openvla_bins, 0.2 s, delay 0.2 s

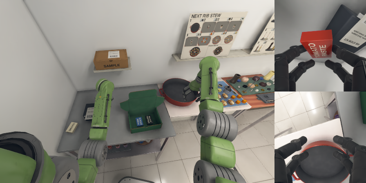R 361 42 719, 0 69 72, -99 -11 10, 53, tips 18 -34 146, 18 35 147, -18 36 146, -18 -35 146. L -248 65 798, -30 36 88, -85 31 -42, 44, tips 18 29 147, 18 -32 147, -18 -19 145, -18 19 145. Base. Camera 748, 0 -69 -72

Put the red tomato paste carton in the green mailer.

128 128 128 128 128 128 108 128 128 128 128 128 128 128 128 128 128 128 128 143 151 103 113 128 127 60 128 128 128 128 127 128 128 127 128 128 129 128 128 128 128
